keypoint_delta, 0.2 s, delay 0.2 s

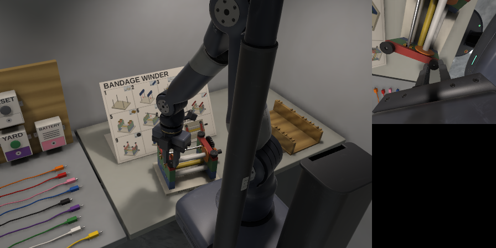R -21 717 784, 0 100 0, 87 0 -50, 24. Base. Camera 851, 2 59 81, 100 -4 0

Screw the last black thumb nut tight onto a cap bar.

R502499501526500513472501488 B500500500
